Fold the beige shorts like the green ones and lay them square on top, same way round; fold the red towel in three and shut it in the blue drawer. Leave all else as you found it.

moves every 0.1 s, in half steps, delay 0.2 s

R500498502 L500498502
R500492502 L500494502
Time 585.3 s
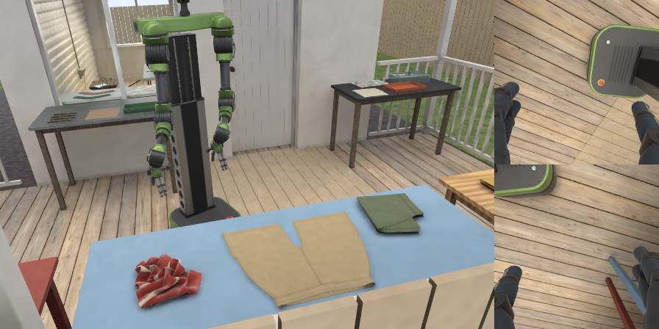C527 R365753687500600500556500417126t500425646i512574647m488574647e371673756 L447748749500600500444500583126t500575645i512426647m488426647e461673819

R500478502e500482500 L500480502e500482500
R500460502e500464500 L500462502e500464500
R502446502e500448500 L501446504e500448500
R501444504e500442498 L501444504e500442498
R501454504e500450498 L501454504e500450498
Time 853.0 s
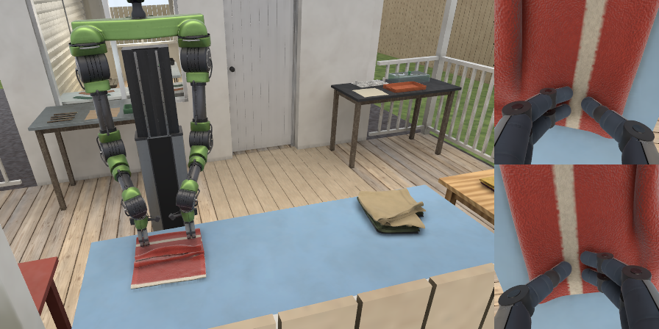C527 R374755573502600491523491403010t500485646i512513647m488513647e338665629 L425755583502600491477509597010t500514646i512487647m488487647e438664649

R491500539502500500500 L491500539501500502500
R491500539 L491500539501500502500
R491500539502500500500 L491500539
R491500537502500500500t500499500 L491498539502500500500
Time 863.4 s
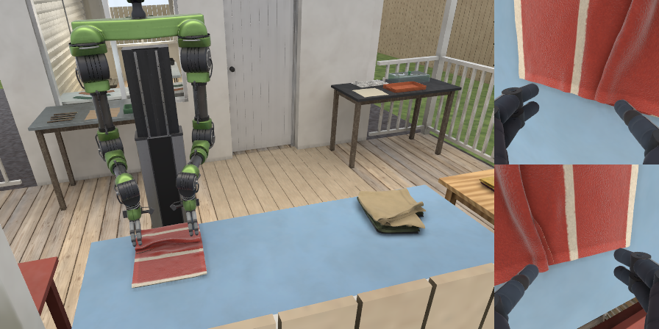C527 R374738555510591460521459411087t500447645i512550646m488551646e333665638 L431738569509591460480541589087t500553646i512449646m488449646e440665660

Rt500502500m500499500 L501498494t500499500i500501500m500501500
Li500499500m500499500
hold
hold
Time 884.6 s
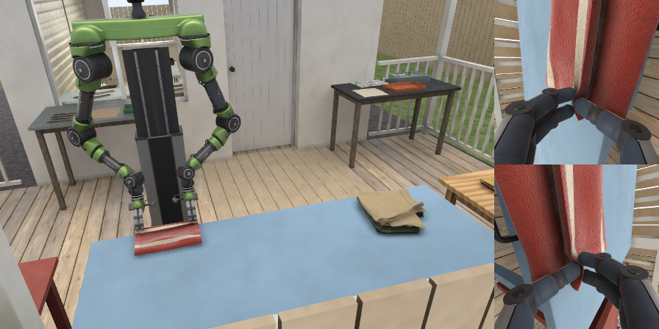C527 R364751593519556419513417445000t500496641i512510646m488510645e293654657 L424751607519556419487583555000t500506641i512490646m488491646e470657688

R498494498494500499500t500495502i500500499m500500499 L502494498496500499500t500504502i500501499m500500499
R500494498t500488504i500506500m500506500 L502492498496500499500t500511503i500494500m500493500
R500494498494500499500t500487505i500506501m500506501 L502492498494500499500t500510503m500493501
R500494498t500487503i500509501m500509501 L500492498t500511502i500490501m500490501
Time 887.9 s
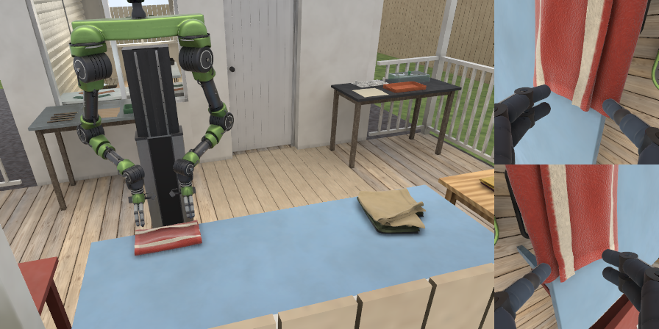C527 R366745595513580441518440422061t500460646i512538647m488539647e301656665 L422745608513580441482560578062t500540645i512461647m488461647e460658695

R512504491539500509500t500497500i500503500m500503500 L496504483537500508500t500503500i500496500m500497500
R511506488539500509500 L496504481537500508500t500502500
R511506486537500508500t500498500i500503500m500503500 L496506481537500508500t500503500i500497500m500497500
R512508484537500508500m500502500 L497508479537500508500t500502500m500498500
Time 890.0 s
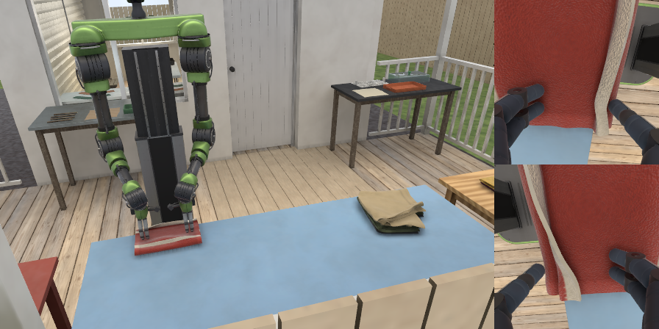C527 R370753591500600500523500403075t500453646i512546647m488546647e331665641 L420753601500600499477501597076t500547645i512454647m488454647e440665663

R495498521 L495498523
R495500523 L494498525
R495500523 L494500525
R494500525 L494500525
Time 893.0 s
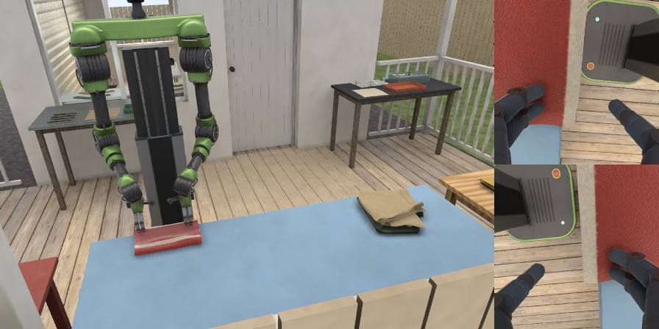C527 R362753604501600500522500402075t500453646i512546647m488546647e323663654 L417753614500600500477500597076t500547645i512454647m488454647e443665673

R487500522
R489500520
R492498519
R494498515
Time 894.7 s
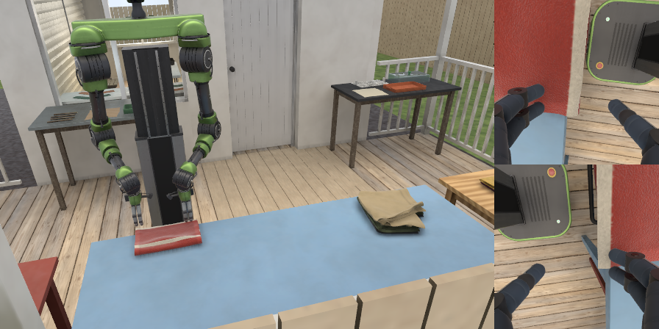C527 R359748610503599489523488403073t500454646i512545647m488545647e315660664 L418748614503599489478512597075t500546645i512455647m488455647e446664680

R513486497459500491500t500501500i500499500m500499500 L526470496457500490500t500495500i500504500m500504500
R515490495457500490500t500509499i500492500m500492500 L530474493457500490500t500490499i500508500m500508500
R518492494459500489500t500500501i500498500m500498500 L535478490457500490500t500497500i500502500m500502500
R520494492458500488500t500503500i500496500m500496500 L535480490457500490500t500493499i500506499m500506499
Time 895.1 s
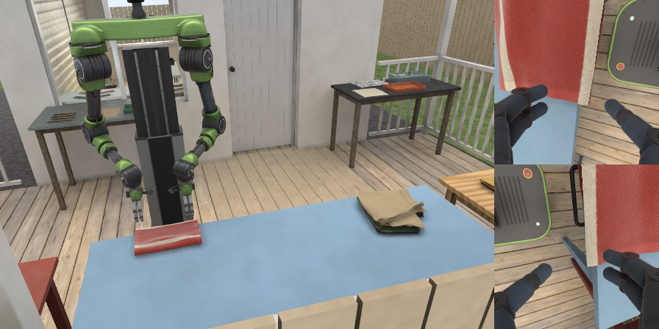C527 R360746610507595468522468408061t500461645i512539646m488539646e305656668 L421743614508594468479533592065t500541645i512459647m488459647e451661690

R521494490459500489500t500503500i500498500m500498500 L538482488457500490500t500502500i500501500m500501500
R523494491459500491500t500502500i500497500m500497500 L538482488457500490500t500500501
R523496491461498489500t500504500i500497500m500497500 L538484486459500491500t500502501i500500501m500500501
R525496489463498490500t500502500i500497500m500497500 L538484484459500491500
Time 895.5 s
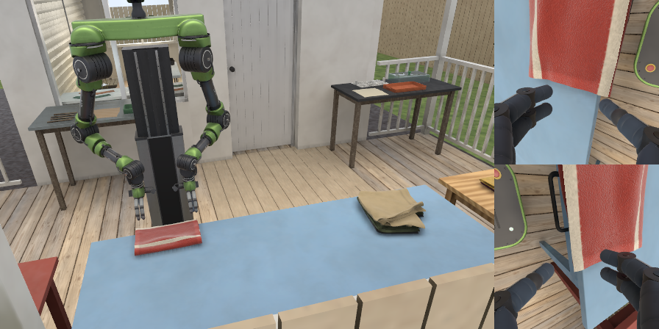C527 R363744608511585449519447417052t500466645i512535647m488535646e294653664 L426739612513585448481553582055t500536645i512464646m488464646e457656699

R525498487463498490500t500504500i500497500m500497500 L541486481457500490500t500496500i500503500m500503500
R528498486463500492500t500509498i500493499m500493499 L541488481457500490500t500498500
R525498487467500492500t500502500i500498500m500499500 L539490482461500491500t500495499i500504499m500504499
R525500489471500493500t500505499i500495499m500495499 L535492483465502492500t500499500i500501500m500501500
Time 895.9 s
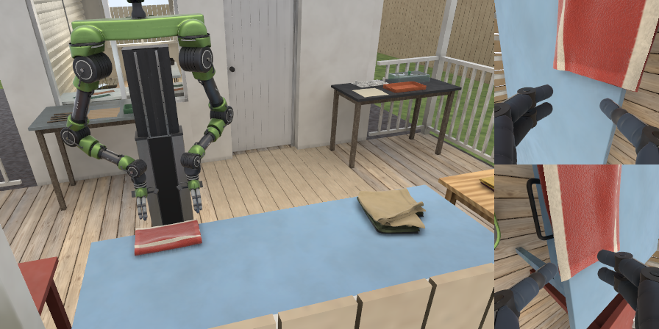C527 R367744606516572433517431430045t500469645i512532647m488532646e287652653 L432737609517571431484571569054t500535646i512465647m488465647e461653705

R521500490477500493500t500497501i500500501m500500501 L530494486473500494500i500501500m500501500
R516500491483500494500 L523496489479500495500
R509500496489500495500
L509498498
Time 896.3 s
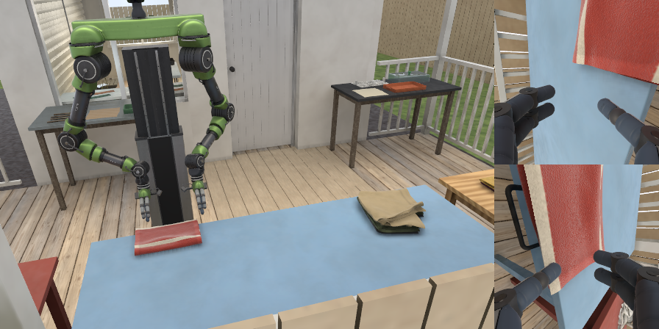C527 R371743604518561423514421441039t500472645i512528646m488528646e288654643 L438735606519557420487582555050t500534646i512467647m488467647e463650709

hold
R502498500
hold
hold
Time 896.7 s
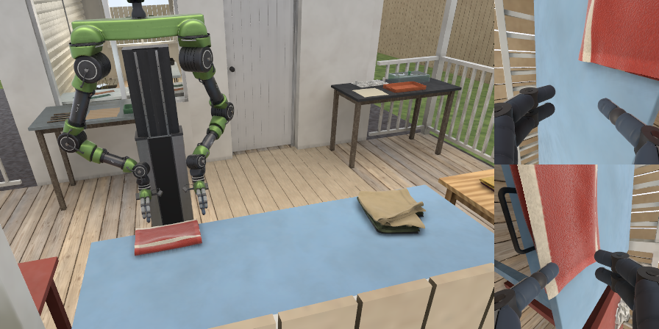C527 R371743603519558420513418444041t500470645i512529647m488529647e288654640 L439735605520553417488585552050t500534646i512467647m488467647e462649711

R500500500
B494500500
B484499500
B472499501
B461498501
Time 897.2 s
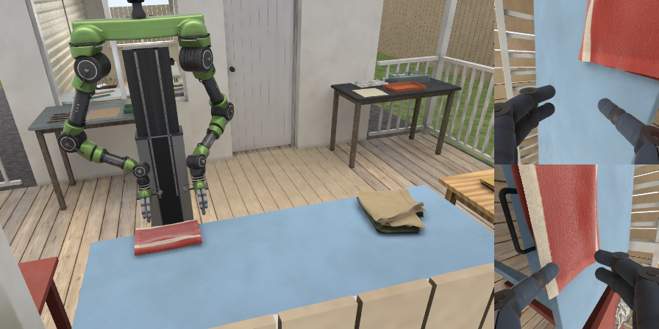C527 R371743604519558421513418444041t500470645i512529647m488529647e288654641 L439735606520553418488585552050t500534646i512467647m488467647e462649711

B451498501
B443498501
B438498501
B435498501
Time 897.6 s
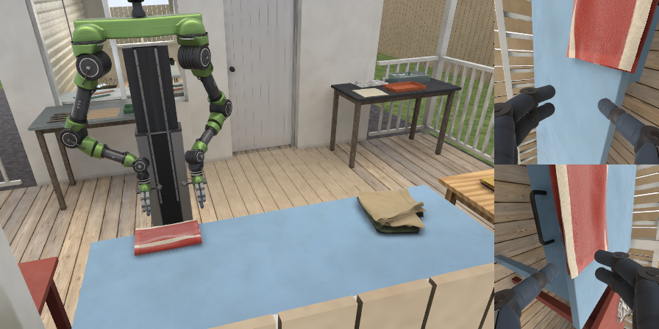C527 R367743621519558421513418444041t500470645i512529647m488529647e284654654 L435735623520553418487585552050t500534646i512467647m488467647e459649726

B434498501
B436498501
B439497501
B445498501
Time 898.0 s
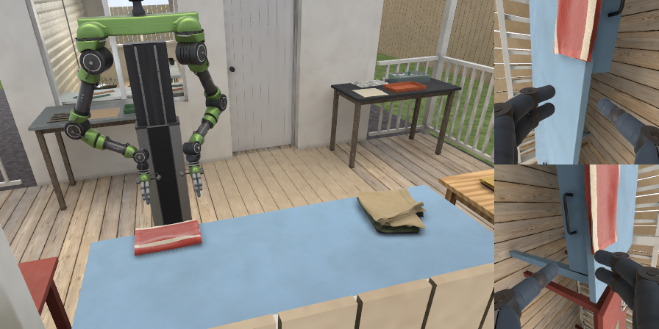C527 R360743647519558421513418444041t500470645i512529647m488529647e278654680 L428735649520553418487585551050t500534646i512467647m488467647e451649752

B452498501
B462499500
B473499500
B485500500
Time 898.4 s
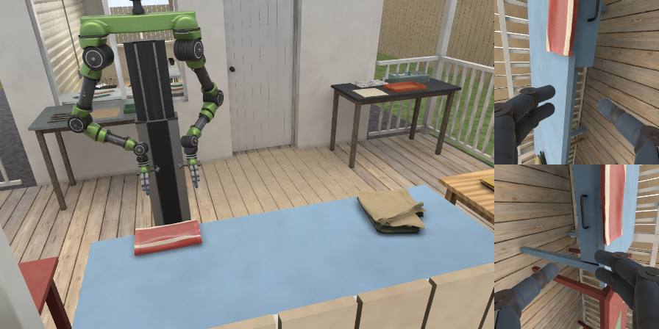C527 R355743667520557420513418444041t500470645i512529647m488529647e272654702 L423735669520553417487585551050t500534646i512467647m488467647e445649774

hold
hold
hold
hold
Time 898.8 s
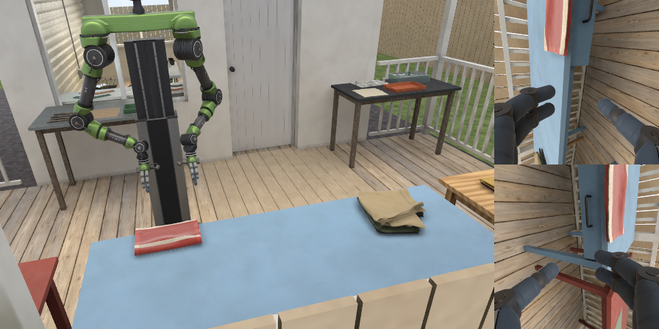C527 R353743674519557421513418444041t500470645i512529647m488529647e270654710 L421735676520553418487585551050t500534646i512467647m488467647e443649782

hold
hold
hold
R500504500 L500498500
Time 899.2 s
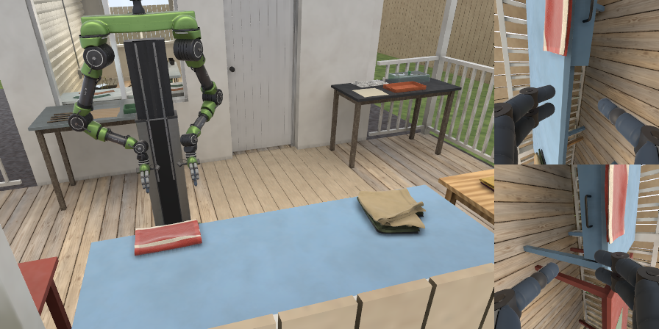C527 R353743673519558421513418444041t500470645i512529647m488529647e270654710 L421735675520553418487585552050t500534646i512467647m488467647e443649781

R500512498e500512500 Le501508504
R500520498e500520500 Le503514507
R500526500e498530500 Le505522512
R500532500e498534500 Le505526512
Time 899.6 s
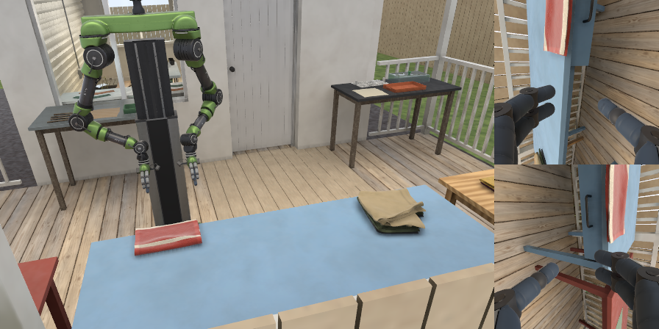C527 R353744674519558421513418444041t500470645i512529647m488529647e270655710 L421735676520553418487585551050t500534646i512467647m488467647e443649782

R500540502e500542500 Le507530514
R500546500e500546500 Le507534514
R500552500e500552500 Le508538516
R500554500e500556500 L500498500e508542516
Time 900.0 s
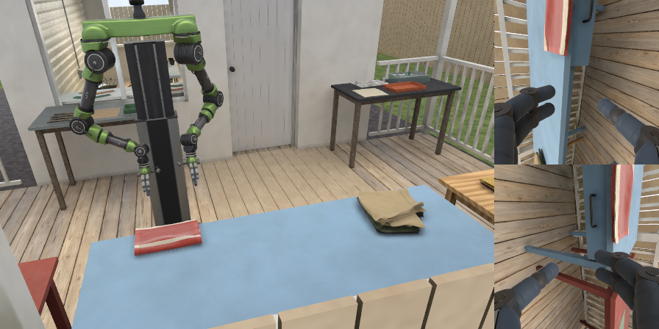C527 R353749674519558421513418444041t500470645i512529647m488529647e270659710 L421735676520553418487585552050t500534646i512467647m488467647e444653783

R500558500e500558500 Le508544516
R500560500e500560500 Le508546516
R500560500e500560500 Le507546514
R500560500e500560500 Le507548514
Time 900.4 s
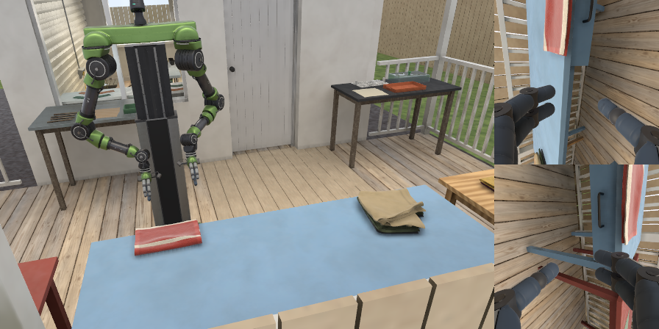C527 R353758674519558421513418444041t500470645i512529647m488529647e270667710 L421735676520553418487585552050t500534646i512467647m488467647e445659786

R500558500e500560500 Le505548512
R500556500e498558500 L500500500e505548512
R500552500e498554500 Le506546510
R500546500e498548500 Le504542507
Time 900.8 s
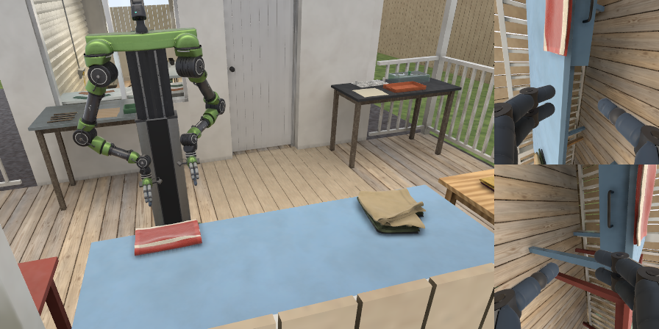C527 R353767674519558421513418444041t500470645i512529647m488529647e270677710 L421735676520553418487585552050t500534646i512467647m488467647e446666788

R500540500e500542500 Le503536507
R500534500e500534500 L500502500e503530505
R500526500e500526500 Le501524502
R500518500e500518500
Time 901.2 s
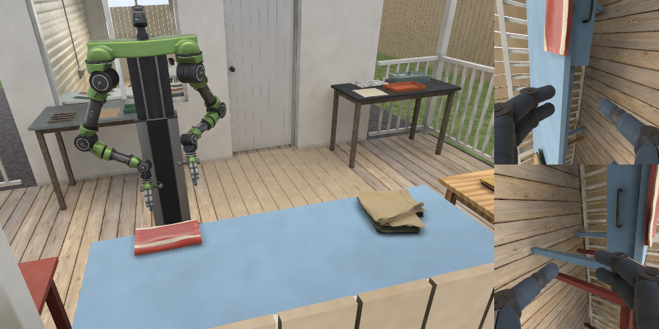C527 R353774674519558421513418444041t500470645i512529647m488529647e270684710 L421735676520553418487585552050t500534646i512467647m488467647e447673790

hold
hold
hold
hold
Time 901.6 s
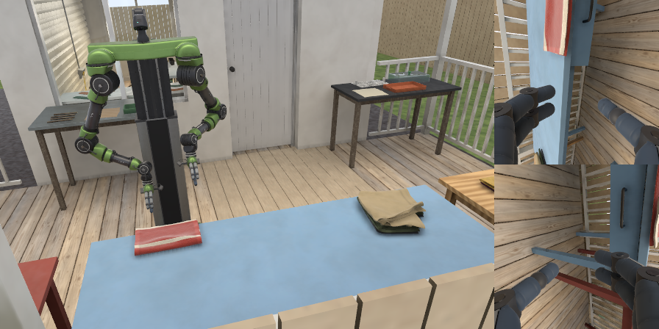C527 R353777674519558421513418444041t500470645i512529647m488529647e270688710 L421735676520553418487585551050t500534646i512467647m488467647e447676790

R506502493498500500500
R510504482494500499500
R520504468490500498500
R527506457486500497500
R534506442482500496500
R538508433479500495500
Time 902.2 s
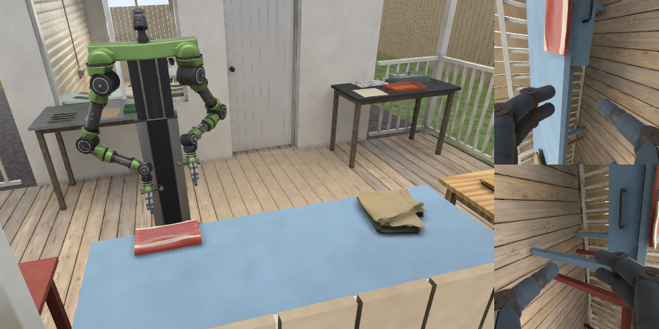C527 R355777671520556419513417446041t500470645i512529647m488529647e271689711 L421735676520553418487585551050t500534646i512467647m488467647e447676790

R543508424477500494500
R541508421475500494500
R542510419475502494500
R542510419475502494500
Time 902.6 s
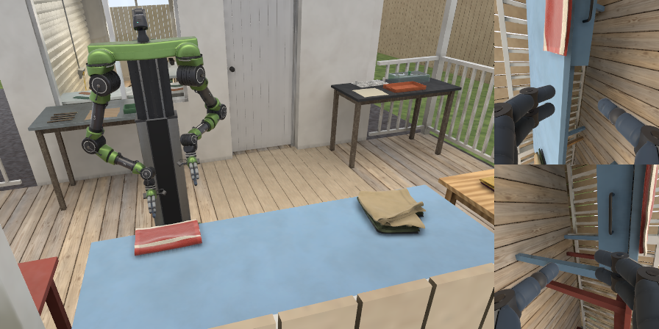C527 R360778662521547414511412454041t500470645i512529647m488529647e278692716 L421735676520553418487585551050t500534646i512467647m488467647e447676790

R542508417475502494500
R540508417477500494500
R540508417477500494500
R538508417479500495500
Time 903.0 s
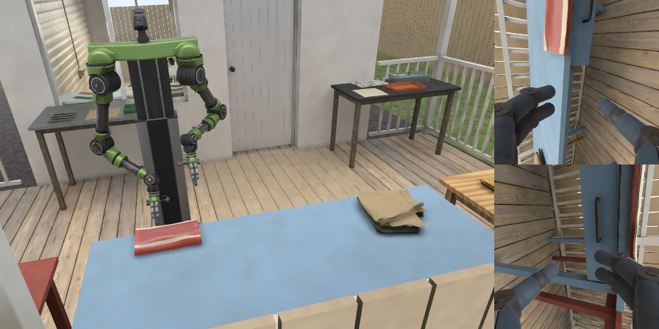C527 R367779649521534409508406467041t500470645i512529647m488529647e288695717 L421735676520553418487585551050t500534646i512467647m488467647e447676790

R538508419482500496500
R538508417484500496500
R536508416486500497500
R536508416486500497500
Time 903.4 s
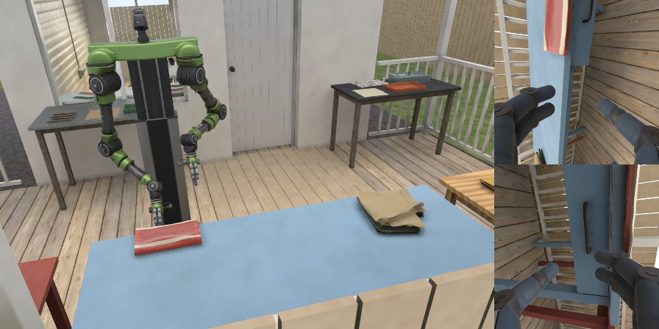C527 R372780638522524405505403477041t500470645i512529647m488529647e300698716 L421735676520553418487585551050t500534646i512467647m488467647e447676790

R532508415486500497500
R531508413486500497500
R527508412
R525508413
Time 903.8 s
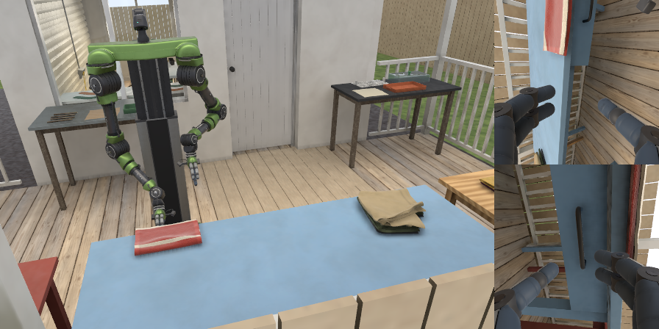C527 R378781624523515404503401485041t500470645i512529647m488529647e312699710 L421735676520553418487585551050t500534646i512467647m488467647e447676790

R521506419
R517506428
R514504442
R510504457
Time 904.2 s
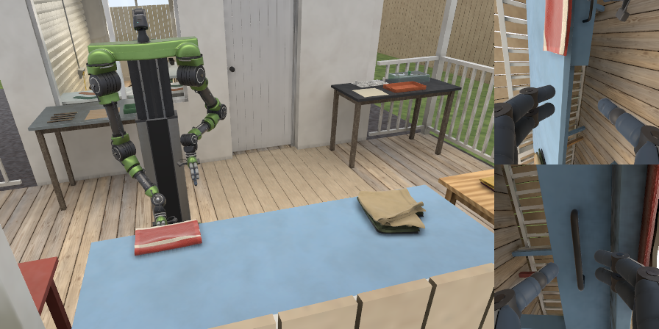C527 R382782610523511403502401490041t500470645i512529647m488529647e323698701 L421735676520553418487585551050t500534646i512467647m488467647e447676790

R506502473
hold
hold
R498500500
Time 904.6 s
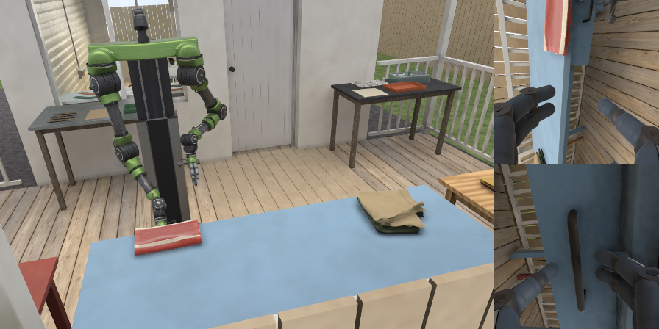C527 R384783602523511403502401490041t500470645i512529647m488529647e329697695 L421735676520553418487585551050t500534646i512467647m488467647e447676790

hold
hold
Rt500505500i500494500m500494500
hold
Rt500505500i500494500m500494500
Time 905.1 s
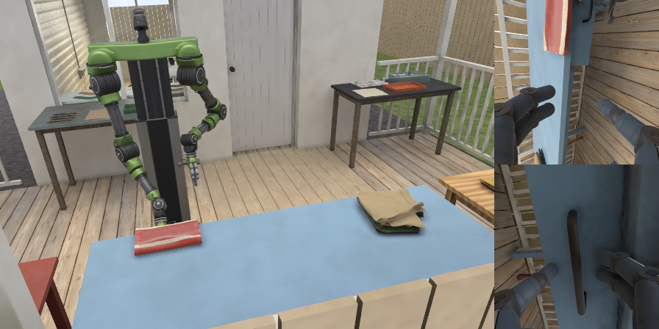C527 R385783602523511403502401489041t500470645i512529647m488529647e329696694 L421735676520553418487585551050t500534646i512467647m488467647e447676790

Rt500505500i500494500m500494500
Rt500505500i500494500m500494500
Rt500505500i500494500m500494500
Rt500505500i500494500m500494500
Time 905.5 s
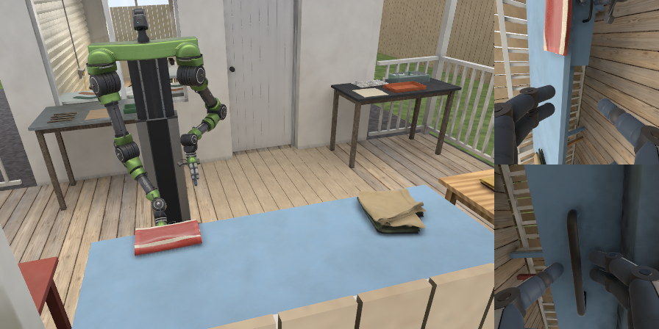C527 R385783602523511403502401489027t500477645i512521647m488521647e329696694 L421735676520553418487585551050t500534646i512467647m488467647e447676790

Rt500505500i500494500m500494500
Rt500505500i500494499m500494499
Rt500505500i500494499m500494499
Rt500505500i500494500m500494500
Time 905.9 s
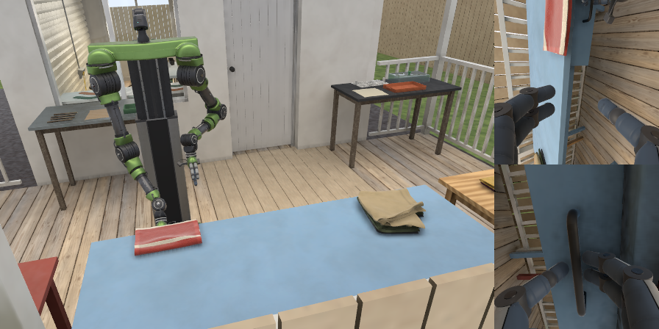C527 R385783602523511403502401489014t500483645i512514647m488514647e329696694 L421735676520553418487585551050t500534646i512467647m488467647e447676790

Rt500505500i500495500
Rt500505500i500495500m500495500
Rt500505500i500496500m500495500
Rt500505500i500497500
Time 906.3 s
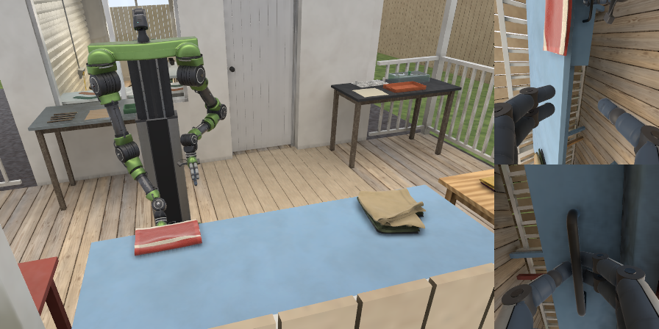C527 R385783602523511403502401489003t500488645i512508647m488509647e329696694 L421735676520553418487585551050t500534646i512467647m488467647e447676790

Rt500506497i500495498m500495498
Rt500514492i500488494m500488494
Rt500522486i500481490m500481490
Rt500523486i500481490m500481490
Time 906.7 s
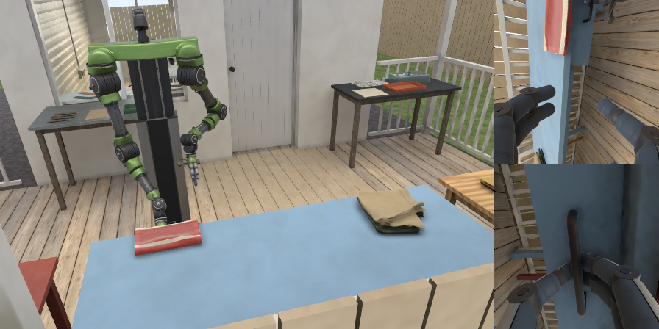C527 R385783602523511403502401489000t500494645i512504646m488504646e329696694 L421735676520553418487585551050t500534646i512467647m488467647e447676790

hold
Rt500521488
R496498507
R496498509
R495498513t500521487
R494498517
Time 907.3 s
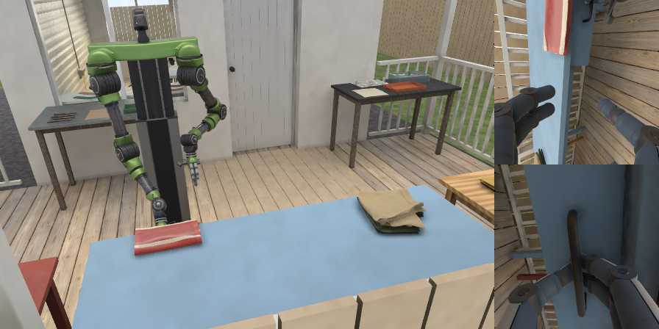C527 R385783601523511403502401489000t500497643i512501645m488501645e330696694 L421735676520553418487585552050t500534646i512467647m488467647e447676790

R493498523
R491498529
R492498533
R491498537 L498498501
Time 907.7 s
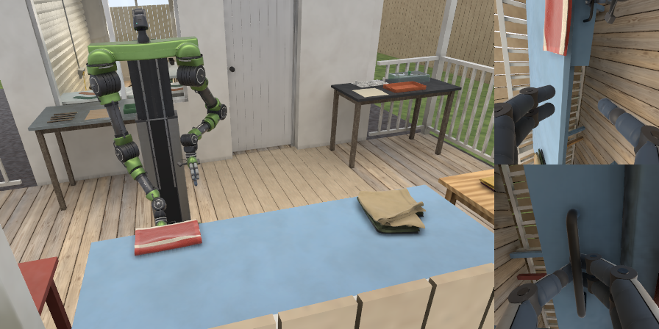C527 R384783602523511403502401489000t500496643i512501645m488501645e329697695 L421735676520553418487585552050t500534646i512467647m488467647e447676790

R488498540
R487498546
R486498550
R487498554
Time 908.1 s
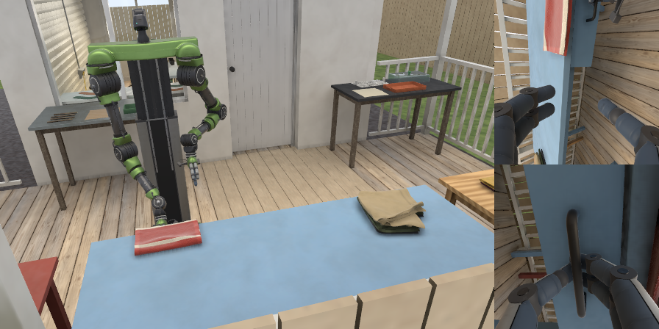C527 R383783607523511403502401489000t500496643i512501645m488501645e326698698 L421735676520553418487585552050t500534646i512467647m488467647e447676790

R484498558
R484498560
R483498562
R483498564
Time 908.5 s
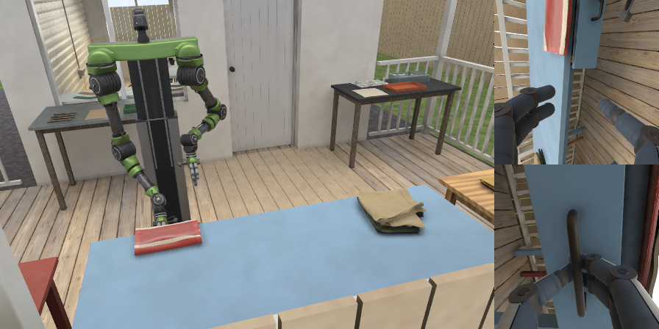C527 R382783614523511403502401489000t500496643i512501645m488501645e322698703 L421735676520553418487585552050t500534646i512467647m488467647e447676790

R484498566
R482498566
R482498566
R482498566
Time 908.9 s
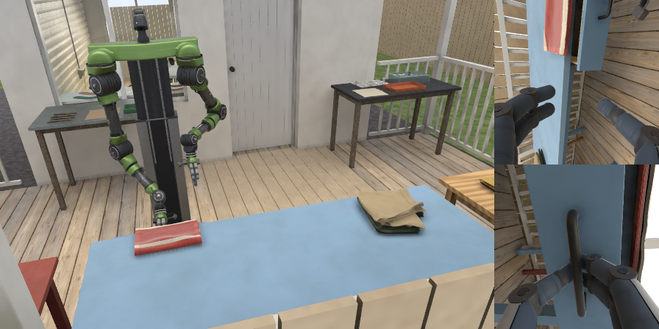C527 R380783622523511403502401489000t500497643i512501645m488501645e316699707 L421735675520553418487585552050t500534646i512467647m488467647e447676790

R484498566
R482498566
R483498564
R483498562
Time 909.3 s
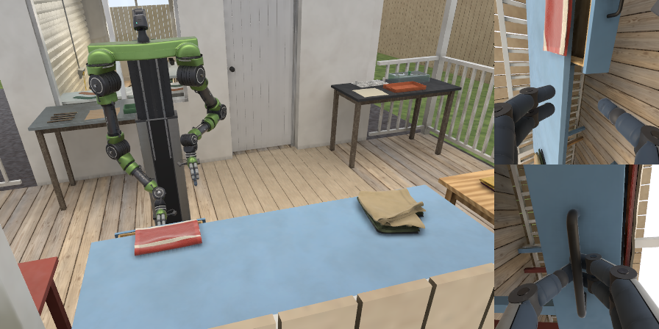C527 R378783630523511403502401489000t500497643i512501645m488501645e311699710 L421735676520553418487585552050t500534646i512467647m488467647e447676790

R483498562
R486498560
R487498556
R486498550
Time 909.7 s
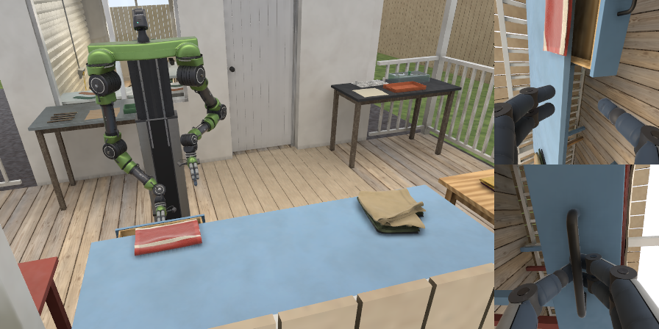C527 R376783640523511403502401489000t500496643i512501645m488501645e306699711 L421735676520553418487585551050t500534646i512467647m488467647e447676790

R487498544
R489498538
R490498533
R494498525
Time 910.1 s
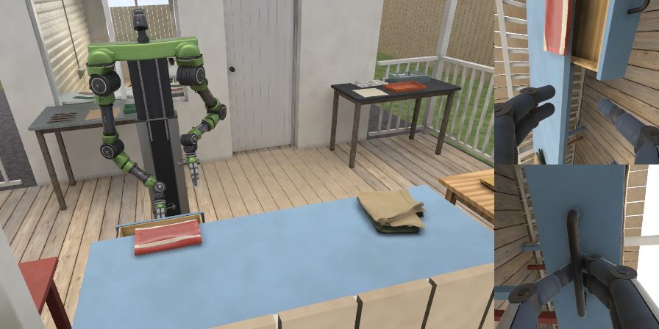C527 R374783646523511403502401489000t500496643i512501645m488501645e303698711 L421735676520553418487585551050t500534646i512467647m488467647e447676790

R495498519
hold
hold
hold
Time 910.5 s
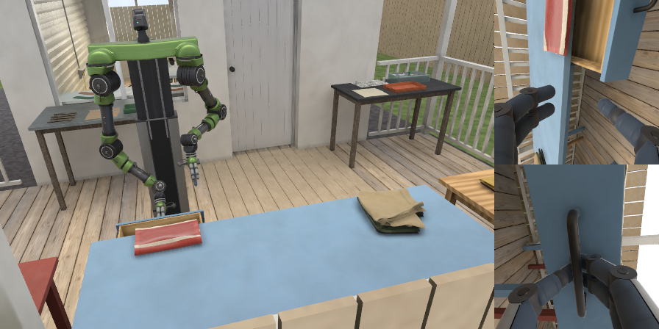C527 R373783649523511403502401489000t500497643i512501645m488501645e301698711 L421735676520553418487585551050t500534646i512467647m488467647e447676790

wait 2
R496498509
R494498515
R493498519
R493498521
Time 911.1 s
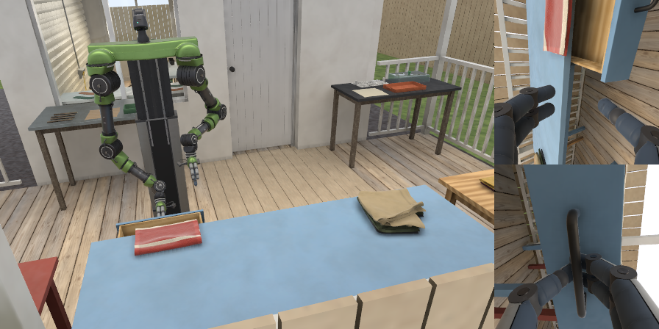C527 R373783650523511403502401489000t500497643i512501645m488501645e301698711 L421735676520553418487585551050t500534646i512467647m488467647e447676790

R493498521502500500500
R493498521
R493498521
R493498521
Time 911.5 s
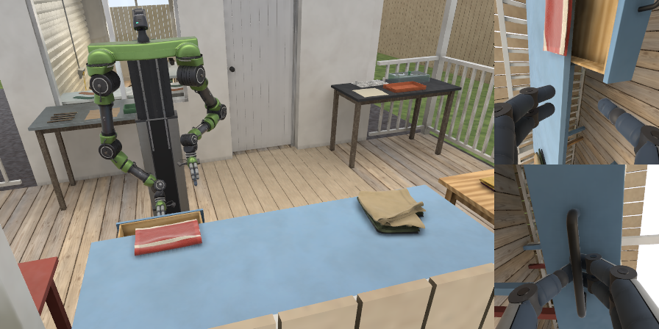C527 R373783652523511403502401489000t500497643i512501645m488501645e300698710 L421735676520553418487585551050t500534646i512467647m488467647e447676790

R493496521502500500500
R493496523
R493498523
R493498523
